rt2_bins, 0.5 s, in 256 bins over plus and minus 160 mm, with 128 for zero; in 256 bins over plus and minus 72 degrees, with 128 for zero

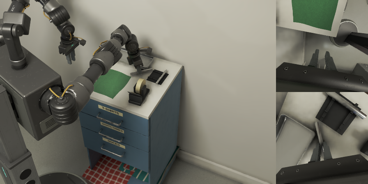R 694 -42 18, 18 -9 -98, -45 -89 0, 11. L 404 177 140, 0 0 -100, -96 -28 0, 22. Base. Camera -454 -1250 1441, 50 53 -69, 71 -70 -2

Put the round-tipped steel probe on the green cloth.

0 75 156 158 128 128 87 255 128 128 128 128 128 128 204 128 128 128
